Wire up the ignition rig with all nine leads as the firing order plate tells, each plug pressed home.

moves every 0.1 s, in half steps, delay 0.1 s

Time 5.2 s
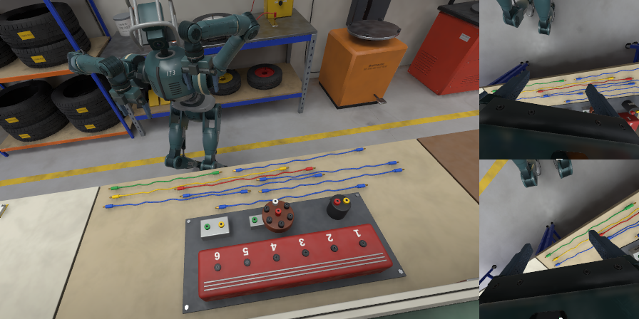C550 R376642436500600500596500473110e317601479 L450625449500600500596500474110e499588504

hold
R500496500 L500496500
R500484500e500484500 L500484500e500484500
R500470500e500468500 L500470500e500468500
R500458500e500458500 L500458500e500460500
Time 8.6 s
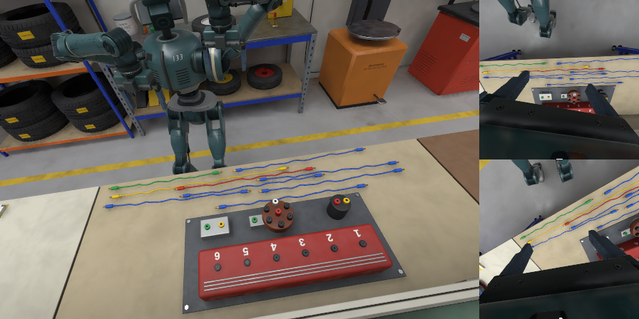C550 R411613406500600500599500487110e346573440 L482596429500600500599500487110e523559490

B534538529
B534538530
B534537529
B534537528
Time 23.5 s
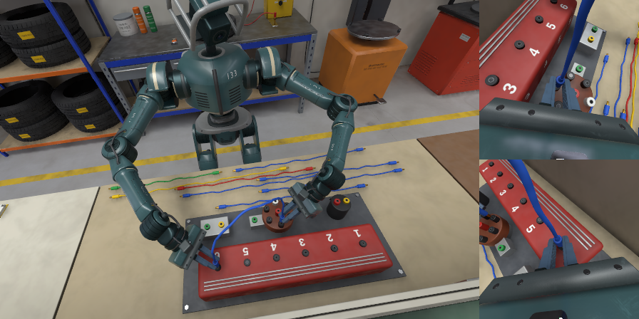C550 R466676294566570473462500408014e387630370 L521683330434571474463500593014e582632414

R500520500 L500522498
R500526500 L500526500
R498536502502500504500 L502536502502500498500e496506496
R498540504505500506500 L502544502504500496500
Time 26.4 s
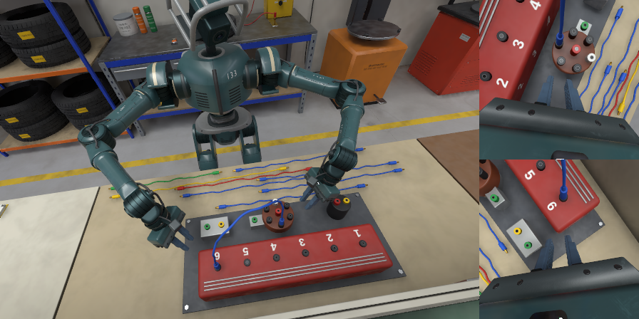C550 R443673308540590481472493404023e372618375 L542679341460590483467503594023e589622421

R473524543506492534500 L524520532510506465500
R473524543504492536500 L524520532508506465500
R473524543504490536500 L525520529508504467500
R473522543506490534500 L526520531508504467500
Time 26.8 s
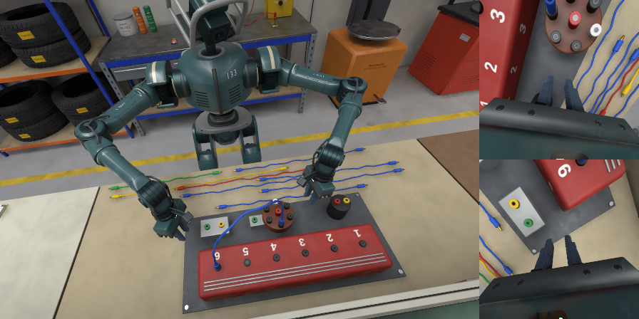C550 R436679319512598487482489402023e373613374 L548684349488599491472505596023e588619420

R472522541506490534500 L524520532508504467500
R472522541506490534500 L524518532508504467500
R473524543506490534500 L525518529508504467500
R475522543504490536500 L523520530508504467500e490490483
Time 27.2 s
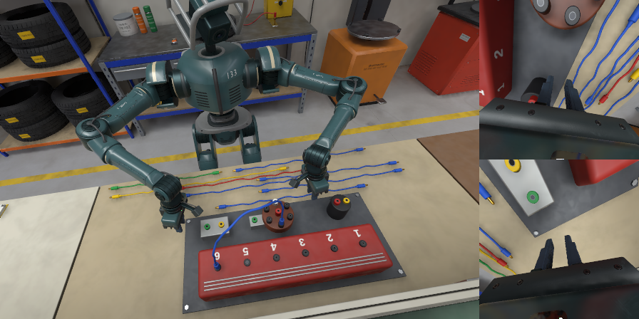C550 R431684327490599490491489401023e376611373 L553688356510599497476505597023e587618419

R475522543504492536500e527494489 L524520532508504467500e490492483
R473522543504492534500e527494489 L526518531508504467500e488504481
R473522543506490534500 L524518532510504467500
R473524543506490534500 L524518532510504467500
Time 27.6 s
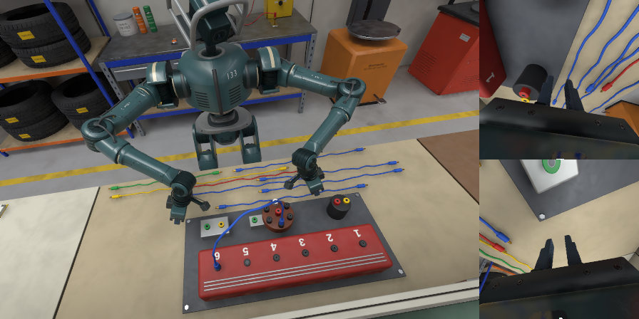C550 R424689338462592491502491400023e381610371 L559692363538593504481504598023e585617415

R472524541506492534500 L523518530508504467500
R474522541504492534500 L523518530508504467500
R476518539504492532500 L521516528507504469500
R480516534503492528500 L517514524507504473500
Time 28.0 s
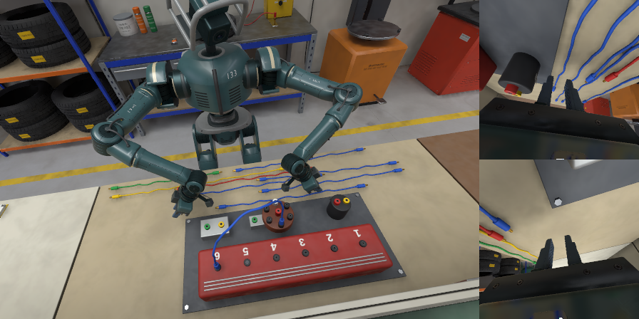C550 R418694346443582491509496401023e387613369 L563696369557582508485501599023e582620411

R485512526504494520500 L512510519506504479500
R492508515504496514500 L507508511503502488500
R495504509 L505504506
hold
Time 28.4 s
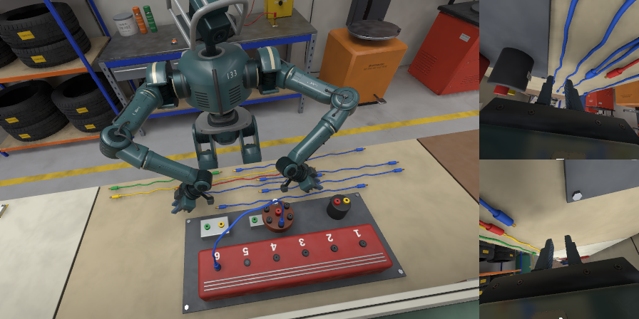C550 R415696352430571490515501401023e392615368 L566698374570571509487500599023e580622409

R500500500
hold
hold
B500503500
B500508500
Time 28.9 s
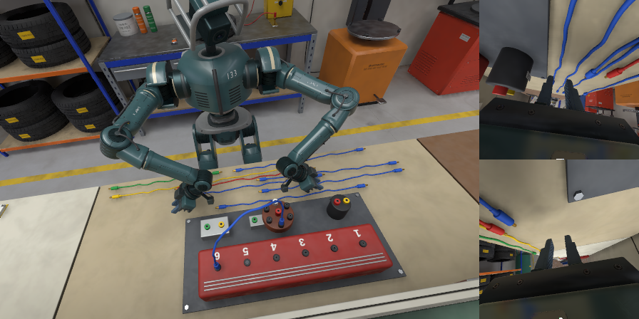C550 R415696352430571490514501401023e392616368 L566698374570571509487500599023e580622409

B500513499
B500518499
B500523499
B499527499
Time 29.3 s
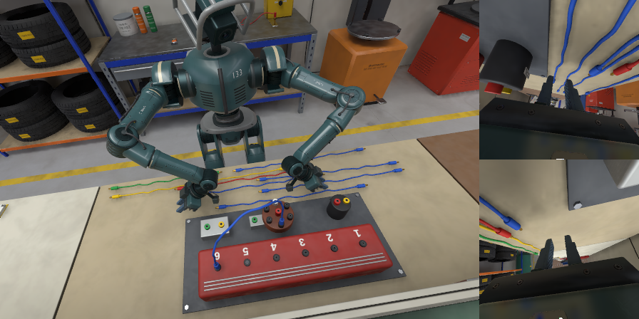C550 R421697353430571490514500401023e397616369 L572698374570571509487500599023e585622409

B499531499
R500500500 B500533499
B500535499
B500535499
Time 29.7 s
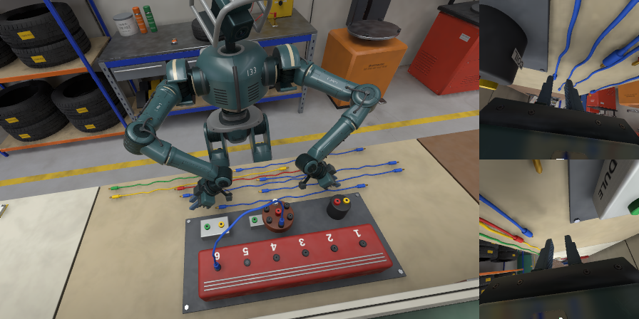C550 R432696355430571491514500401023e410616371 L584698376570571509488500599023e598622411

B500535499
B500534499
B500533499
B500530499
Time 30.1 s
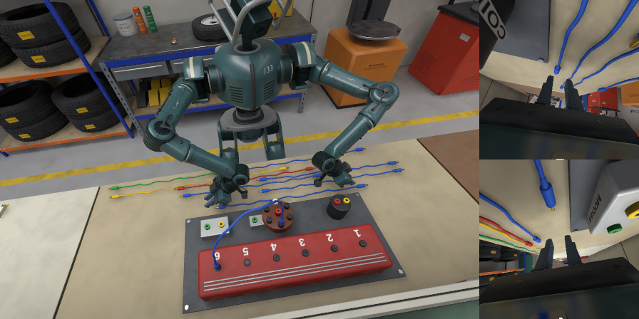C550 R449697358430571491513501401023e425616373 L601698378570571508488500599023e613622413

B500526499
B499522499
B499517499
B500512500
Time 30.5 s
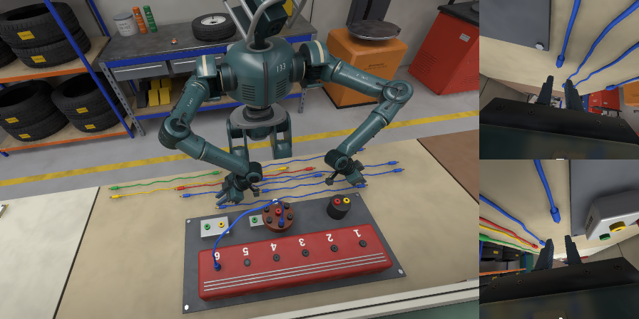C550 R460697359430571491513501401023e437616375 L612698379570571508488500599023e625622414

B500507500
hold
hold
hold
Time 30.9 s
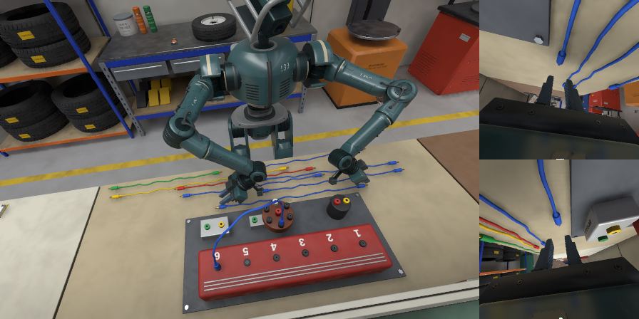C550 R463696360430571491513500401023e440616376 L614698380570571508488500599023e628622414

hold
hold
R500516498 L500516498
R497532494500502500500 L499534494500498500500
R497548494 L501550492
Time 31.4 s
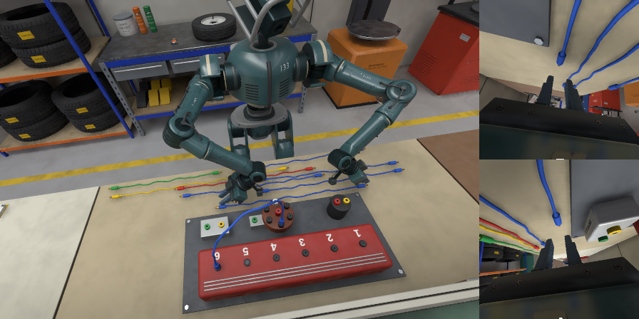C550 R462698360430571491513500401023e441616376 L614700379570571508488500599023e628623414

R498554496498502500500 L499556494
R498542498 L500542498
R500522500 L500522498500500500500
L500508500
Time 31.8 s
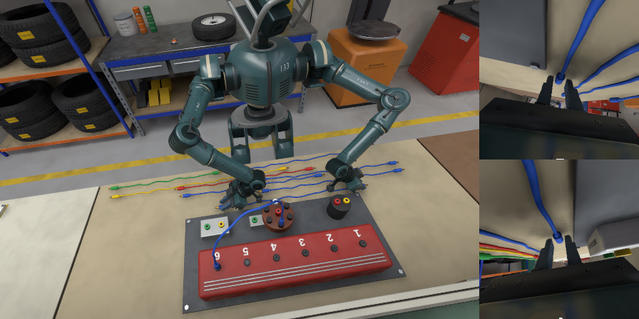C550 R462708359430571492511500401023e443623375 L614710378570571509487500599023e625628412

hold
hold
R500500498500500500477 L500500500500500500477
hold
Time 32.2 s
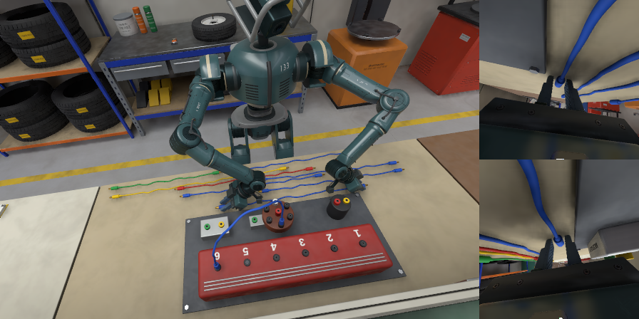C550 R462709359430571492511500401023e443624375 L614711378570571509487500599023e624629412

R500500500
hold
R500498500
R502490500500502496500 L498490500498500502500
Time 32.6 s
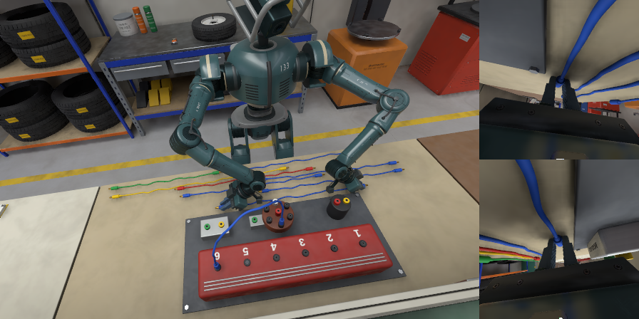C550 R462709359430571492511500401014e443624375 L614711378570571509487500599014e624629412

R504476502499504492500 L496476498498498504500
R510458501496506486500 L489454495497496510500
R516446498494508481500 L481436490494496517500
R523442493493510475500 L472426481491494523500
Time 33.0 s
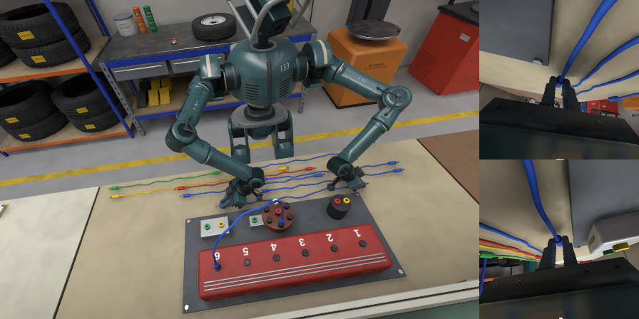C550 R463704359434575492509498400014e440620376 L613706378567574509486501599014e626626413

R531444489493512471500 L464424470489492527500
R537448486490514467500 L459422458487490532500
R538452484490514467500 L457424455488490534500
R538454482492512467500 L455426455486492536500
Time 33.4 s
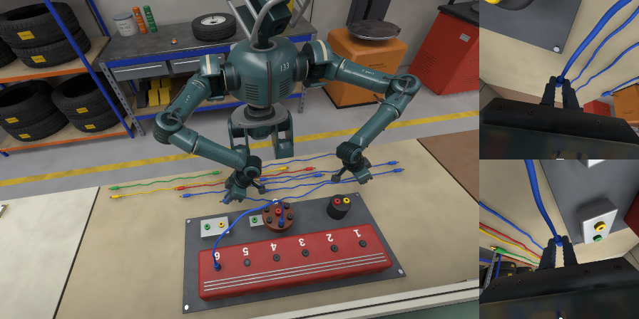C550 R470691357451587492499490400014e431612378 L606689371550586505479506598014e631618417

R538456484492512467500 L453428453486490536500
R540454483490514467500 L450436447486490534500
R540456481490514467500 L445450444486492534500
R544460483490514465500 L439468436486492536500e484492482
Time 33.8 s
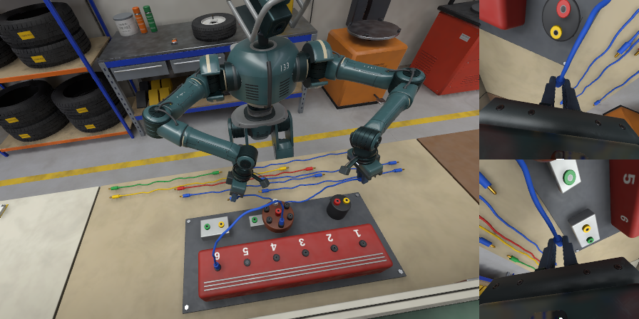C550 R478681353474596489486485402014e424608381 L595673360525597498470510595014e631613417

R549464485490514465500 L432482431486490536500
R553468486490512467500 L430488427486490534500
R559474487490512467500e496498502 L430492427486490534500
R563476487490512465500 L430494427486490536500
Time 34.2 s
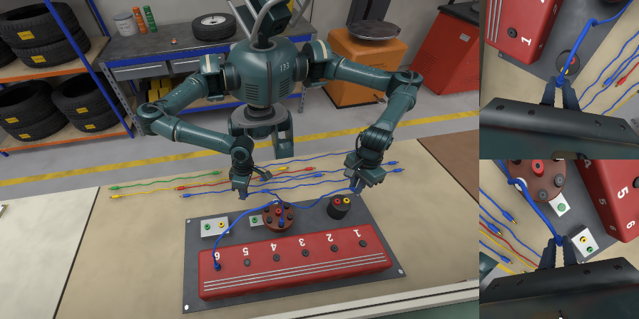C550 R489673350498599484472484405014e420607383 L581668345500599488460511591014e626613412

R563476487490512465500 L430494427486492536500
R561476487490514467500 L427494426484492536500
R561478487492514467500 L427492426484490536500
R563482487490512465500 L427494426486490536500
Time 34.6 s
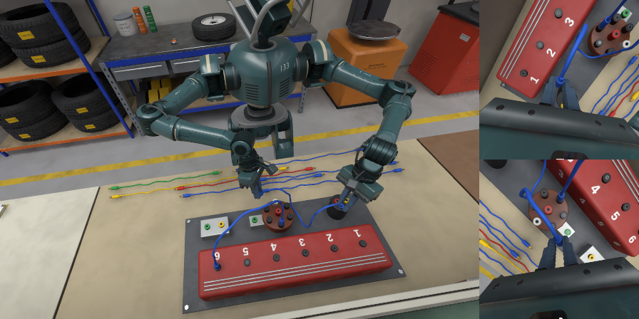C550 R503667347521595475458486410014e420608383 L565666329475594477451508587014e619617405

R562488483490512465500 L428496428486490534500
R564508477490512465500 L428506430485490532500
R563528469490512467500 L430520433487492530500
R558546463490512469500e527550489 L435538443489494523500
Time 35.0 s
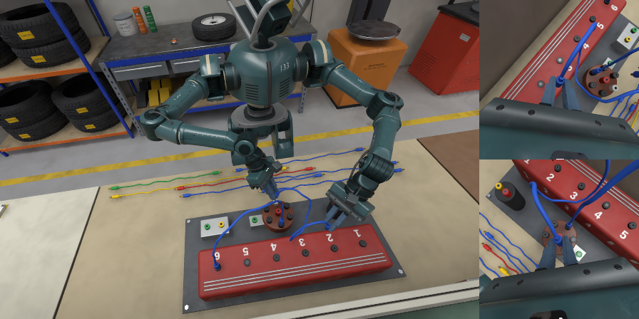C550 R517666343542584466447492416014e422614382 L549665312454581465443504582014e608624399

R552552462491512473500e525548491 L443546454492496519500
R537542472494508481500 L460540470495496513500
R522528483497504488500 L476528483497498506500
R511512493497502494500 L489514493
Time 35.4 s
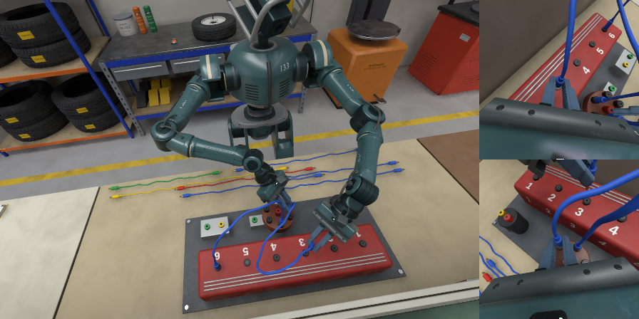C550 R527674336554573458440499420014e427624380 L538672302444572459440500580014e596631394

R504504498
hold
hold
hold
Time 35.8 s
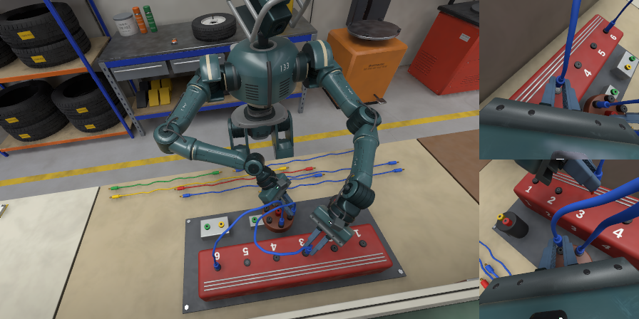C550 R529677334556571457439500421014e428626380 L536675301444571458440500580014e594632394

hold
hold
hold
hold
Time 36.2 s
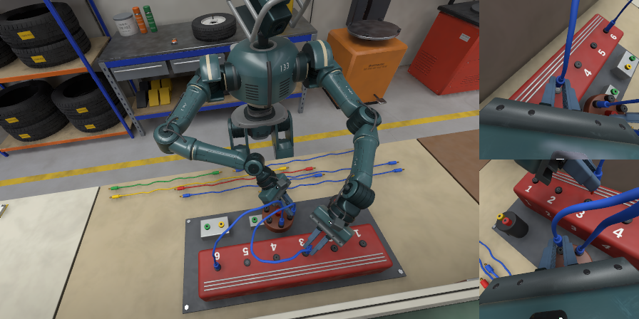C550 R529677334556571457439500421014e428626380 L536675301444571458440500580014e594632394

hold
hold
hold
hold
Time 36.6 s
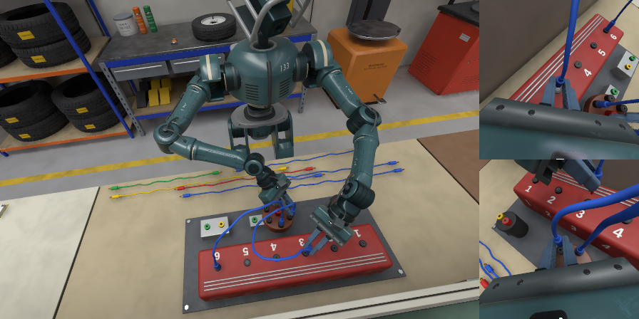C550 R529677334556571457439500421014e428626380 L536675301444571458440500580014e594632394

hold
R498506504 L498506504
R497510510 L501512508
R497512510 L501512510498500500500
R499512508 L501510508
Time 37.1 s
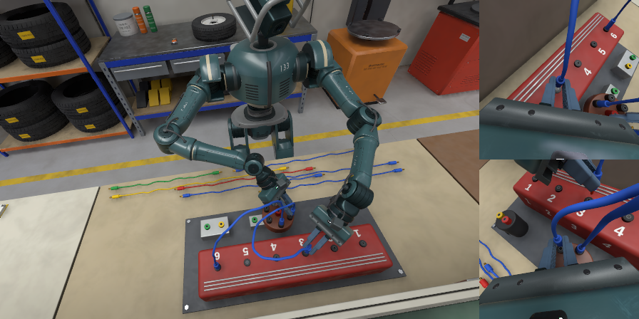C550 R529678335556571457439500421014e428627380 L536676302444571458440500580014e595633395

R499510506 L502510504
R498510504 L500510502
R500512500 L500510502
R500514500 L500514500
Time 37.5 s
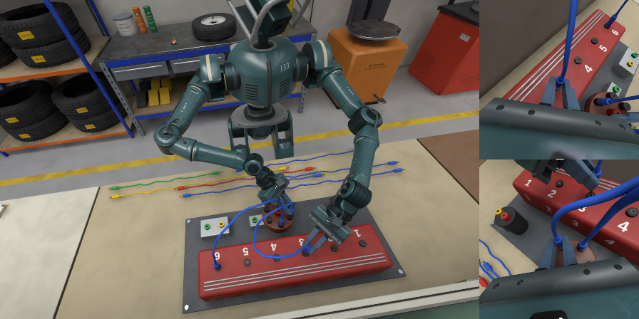C550 R529681337556571457439500421014e427629381 L536679303444570457440500580014e597635395

R500520500 L500522500
R500528500 L498526500
R498536502502500502500 L502536502504500498500
R498540502504500504500 L502542502506500495500
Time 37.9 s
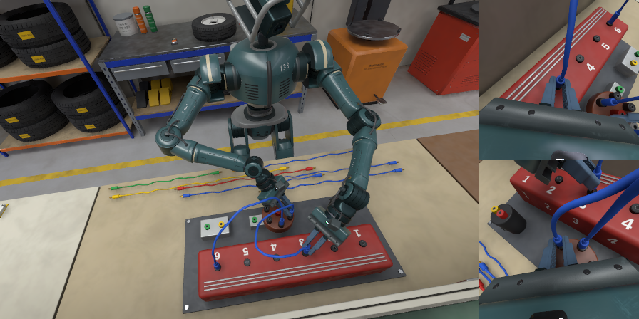C550 R529683336556570456439500421014e428631381 L536681303443570456439501580014e596637396

R498544502507500505500 L502544502
R498542504507500507500 L502546502508502495500
R496540504 L502542504
hold
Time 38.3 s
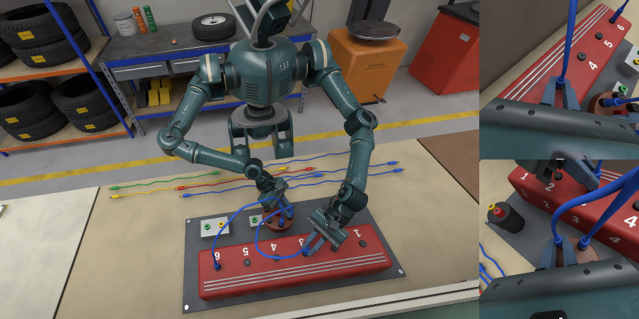C550 R529686336556570455439499421014e428633382 L536684303444570456439501580014e594638395

L502542504507500493500
hold
hold
hold
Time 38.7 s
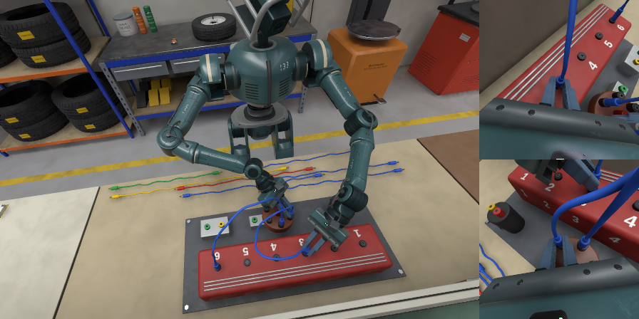C550 R529686336556569455439499421014e428633382 L536684303444570456439501579014e594638396

hold
hold
hold
hold
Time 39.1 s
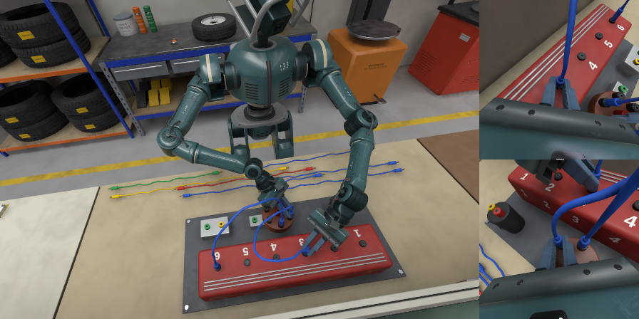C550 R529686336556569455439499421014e428633382 L536684303444570456439501579014e594638396

R498522502507500505500e506492495 L500522502506502497500
R498504502504500502510 L500506502504502500510
R498500502504500502509 L500502502502500500509
R502496500 L500502502502500498500
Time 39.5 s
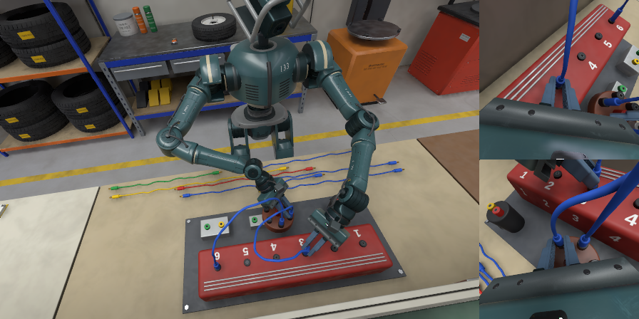C550 R528687336556570456438500421018e428632382 L536684303443570457440500580014e595638396

hold
R498498500 L500498502
R494494505 L507496505
R487488510 L515488510
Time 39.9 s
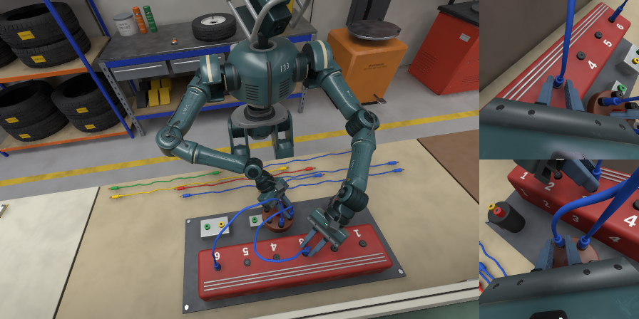C550 R528686337556571457439500421023e428631381 L536684303443571457440500580023e596637396

R476478517500498502500 L528476521500500498500
R467472526501498506500 L542466532502502496500
R461470530504494514500 L559464544503504492500
R459470531506492521500 L572470554506504485500
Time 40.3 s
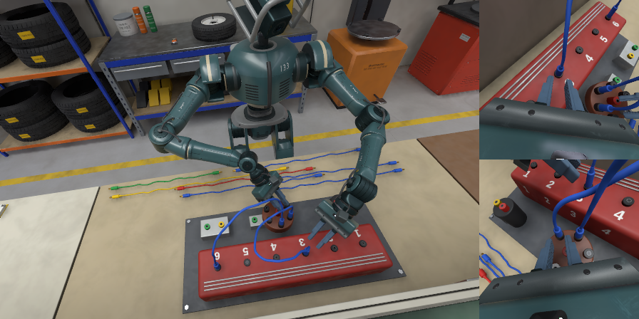C550 R523680341554573458440499420023e422628383 L544678309445572458440501580023e604635399

R461478530507490527500 L581488561509506477500
R465488530510486531500 L588502565513508470500
R475498529510486533500 L590514566515508468500e550470535
R485506528510486535500 L592522566515510468500e546474537
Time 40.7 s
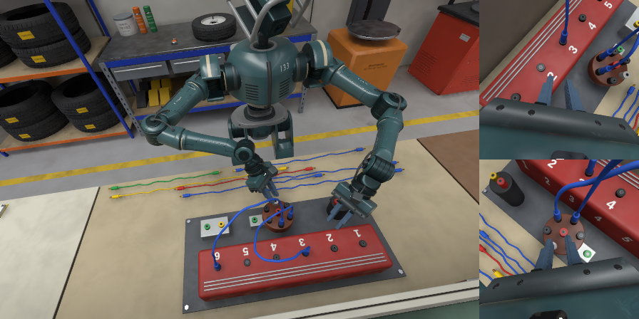C550 R514676348541585467448491415023e420619383 L562675322458584466445506583023e619629407

R491516527510486535500 L590524566515510468500e540476534
R495520525510488533500 L590524566514510466500
R495520525510488533500 L590524566512510466500
R497520527510486535500 L592524566514508466500
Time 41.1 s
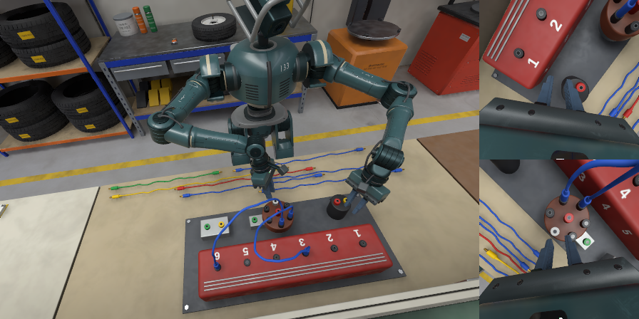C550 R512679354520595477460486409023e428614380 L582680337478595478453509588023e628623415

R497520525508486535500e558486481 L592522566514508466500
R495522525508486533500e557486486 L590522566514510466500
R495522527510488533500 L588524567514510466500
R497520525510488533500 L590524566514508466500
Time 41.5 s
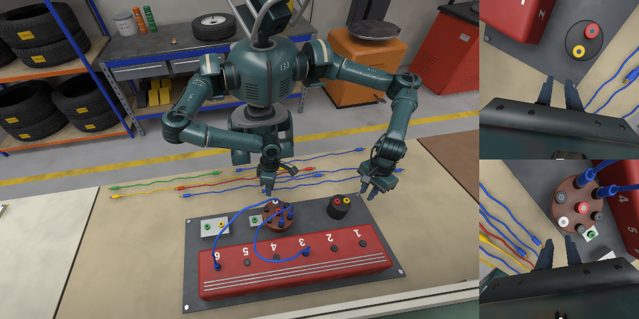C550 R511684360496599484474484405023e440611376 L602685353501599489462511592023e635620423

R498516522508486533500 L590518564512508466500
R497520527510486533500 L588520567512508466500
R495522527510488533500 L590522566514508466500
R497520525508488533500 L590522564515508468500e516494536
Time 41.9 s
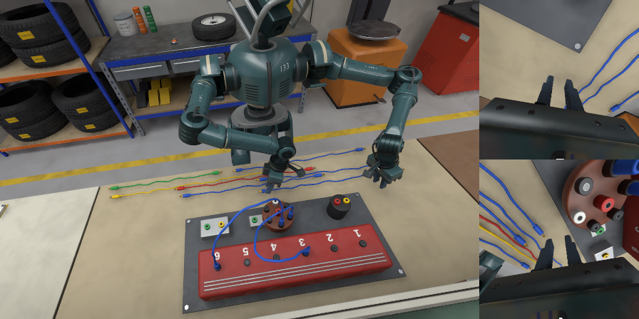C550 R510688365472596490488486402023e453611374 L621690368526596497471511595023e640620433

R497520527508486533500 L588522565513508468500
R497520527510486533500 L588520565512510466500
R497520525510486533500 L588522567514510466500
R497518525508486533500 L588520565512508466500
